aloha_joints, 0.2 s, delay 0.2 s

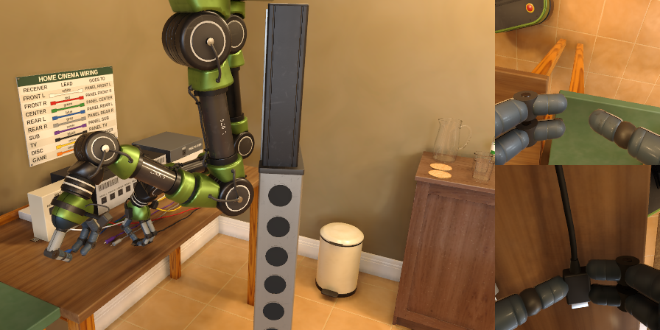R joints -48 -16 103 -36 -74 -98, 325 -28 25, -1 10 -99, -90 43 5, 14, tips 0 -16 126, 12 15 130, -12 16 130. L joints 35 -18 141 -18 -87 -144, 313 404 243, 12 -6 -99, 30 96 -2, 18, tips 0 18 129, 12 -17 131, -12 -17 131. Torso joints 737. Base. Camera -89 1141 726, 5 -94 -33, -100 -7 3
[0.608, -0.322, 2.469, -0.313, -1.525, -2.517, 0.14, 0.000, 0.018, 0.129, 0.012, -0.017, 0.131, -0.012, -0.017, 0.131, -0.833, -0.283, 1.796, -0.624, -1.283, -1.715, 0.11, 0.000, -0.016, 0.126, 0.012, 0.015, 0.130, -0.012, 0.016, 0.130, 0.737, 0.000, 0.000, 0.000]

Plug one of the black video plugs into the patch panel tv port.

[0.607, -0.322, 2.469, -0.313, -1.525, -2.517, 0.14, 0.000, 0.018, 0.129, 0.012, -0.017, 0.131, -0.012, -0.017, 0.131, -0.735, -0.226, 1.951, -0.640, -1.631, -1.586, 0.00, 0.000, 0.000, 0.116, 0.012, 0.000, 0.122, -0.012, 0.002, 0.122, 0.737, 0.000, 0.000, 0.000]
